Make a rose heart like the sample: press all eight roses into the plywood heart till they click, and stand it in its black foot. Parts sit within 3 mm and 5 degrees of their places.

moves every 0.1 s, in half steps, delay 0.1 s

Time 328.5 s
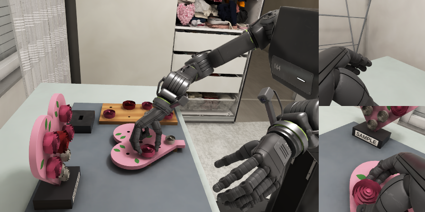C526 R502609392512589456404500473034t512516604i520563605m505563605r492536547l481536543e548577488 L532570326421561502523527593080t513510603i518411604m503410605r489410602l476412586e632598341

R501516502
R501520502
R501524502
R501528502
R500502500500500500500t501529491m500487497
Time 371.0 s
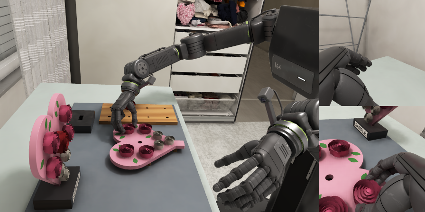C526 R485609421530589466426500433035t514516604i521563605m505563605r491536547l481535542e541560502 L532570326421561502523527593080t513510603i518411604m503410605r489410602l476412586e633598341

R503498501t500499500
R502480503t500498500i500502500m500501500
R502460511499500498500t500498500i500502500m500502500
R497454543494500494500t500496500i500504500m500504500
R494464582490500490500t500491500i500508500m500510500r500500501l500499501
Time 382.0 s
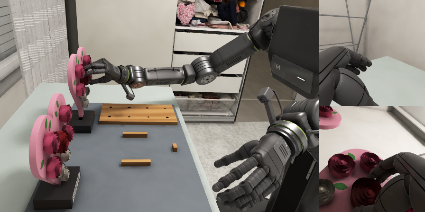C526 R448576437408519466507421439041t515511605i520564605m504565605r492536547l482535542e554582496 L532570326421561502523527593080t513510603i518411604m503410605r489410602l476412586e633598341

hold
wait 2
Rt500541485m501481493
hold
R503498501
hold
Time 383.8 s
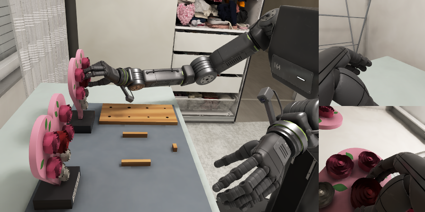C526 R448578437409520464506420440041t513511605i520564605m506565605r492536547l482535542e554582495 L532570326421561502523527593080t513510603i518411604m503410605r489410602l476412586e633598341

R501516502
R501514502
R500514500499498498500
R502514499t504541485
R502514499501500497500
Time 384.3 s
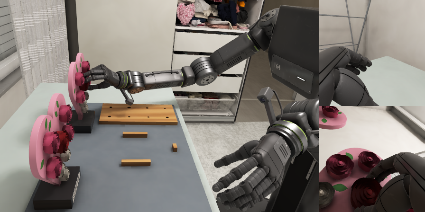C526 R447581437409521463506420441041t513511605i520564605m506565605r492536547l482535542e554582494 L532570326421561502523527593080t513510603i518411604m503410605r489410602l476412586e633598341

R501516502501500497500
R501514502
R501514502499500498500
R502514499
R503516501
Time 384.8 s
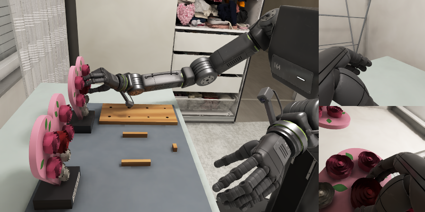C526 R447584437410522463505420440041t512511605i520564605m506566605r492536547l482535542e554582493 L532570326421561502523527593080t513510603i518411604m503410605r489410602l476412586e633598341

R501500502t506541485
hold
R498498501m498479492
hold
hold
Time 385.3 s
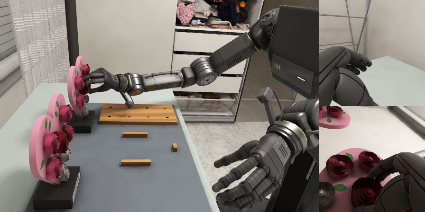C526 R447584437410522463504420440041t513512604i520565605m505566605r492536547l482535542e554582493 L532571326421561502523527593080t513510603i518411604m503410605r489410602l476412586e633598341

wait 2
Rt505532491i498485497m500484495
Rt501511499i499495500m500494499
Rt500499500i500501500m500501500
Rt500499500i500501500
Rt500499500i500502500m500502500
Rt500499500i500502500m500502500
Rt500495499i500506500m500506500r500499501l500500501
Rt500492499i500509500m500509500
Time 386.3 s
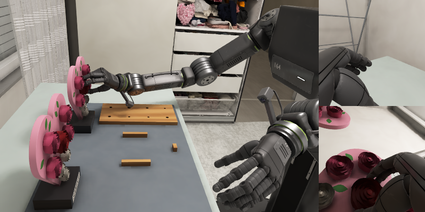C526 R447584437410522463504420440048t513508605i520567605m505568605r492536547l482535542e554582493 L532570326421561502523527593080t513510603i518411604m503410605r489410602l476412586e633598341

Rt500495500i500506500m500507500r500498505l501498504
Rt500499500r500499504l501497504
Rl501498505
Rt500502500r500500504l500500503
Rr500500504l500500502
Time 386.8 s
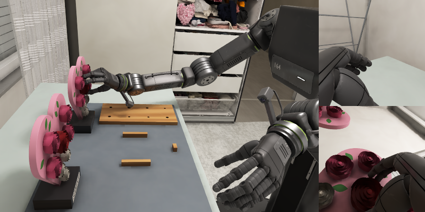C526 R447584437410522463504420440059t512503604i520574605m505576605r492534552l482533548e554582493 L532570326421561502523527593080t513510603i518411604m503410605r489410602l476412586e633598341

R503500501
R505500501l500500501
R508500502t500501500l500500501
R511502503
R515500503m501498500
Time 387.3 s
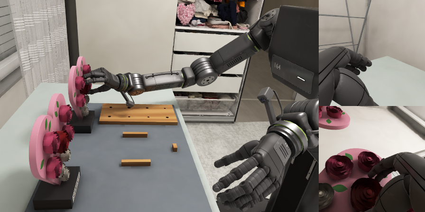C526 R448584437410522463504420440059t512504604i520574605m505576605r492534555l482533549e554583494 L532570326421561502523527593080t513510603i518411604m503410605r489410602l476412586e633598341

R518500503
R524500502
R530502504
R547500510
R568498521
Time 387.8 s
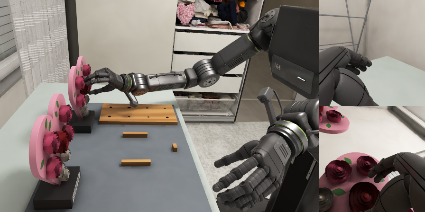C526 R452584438410522464504420440057t512504604i520574605m506574605r492534555l482533550e559587498 L532570326421561502523527593080t513510603i518411604m503410605r489410602l476412586e633598341

R585490543
R592482565
R591476579
R584474586
R569478576
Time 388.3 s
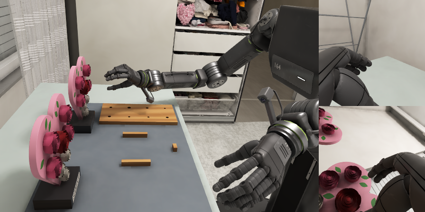C526 R469581448410523464504420440057t512504604i520574605m506574605r492534555l482533550e574591516 L532570326421561502523527593080t513510603i518411604m503410605r489410602l476412586e633598341

R555482560
R535488537
hold
hold
hold
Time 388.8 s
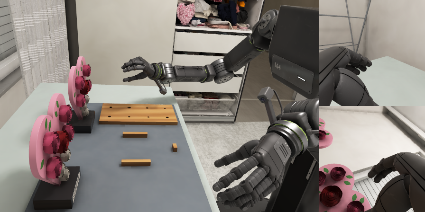C526 R478578458410522463504420440057t512504604i520574605m506574605r492534555l482533550e581590524 L532570326421561502523527593080t513510603i518411604m503410605r489410602l476412586e632598341

hold
hold
hold
R501504502
hold
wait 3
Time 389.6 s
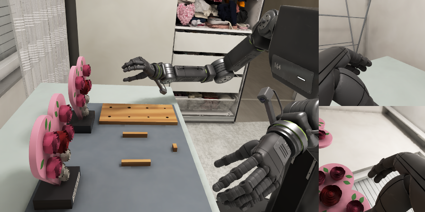C526 R478578458410522463504420440057t512504604i520574605m506574605r492534555l482533550e581590524 L532570326421561502523527593080t513510603i518411604m503410605r489410602l476412586e632598341

hold
hold
hold
hold
hold
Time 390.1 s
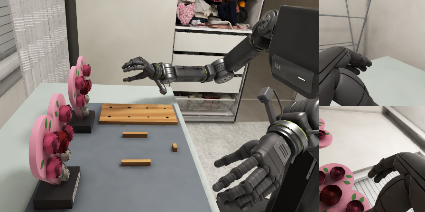C526 R478578458410522463504420440057t512504604i520574605m506574605r492534555l482533550e581590524 L532570326421561502523527593080t513510603i518411604m503410605r489410602l476412586e632598341

hold
hold
hold
hold
hold
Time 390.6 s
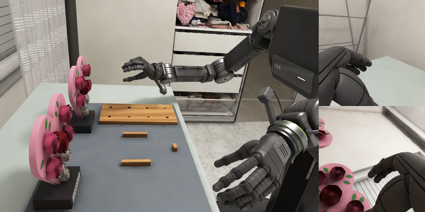C526 R478578458410522463504420440057t512504604i520574605m506574605r492534555l482533550e581590524 L532570326421561502523527593080t513510603i518411604m503410605r489410602l476412586e632598341

done
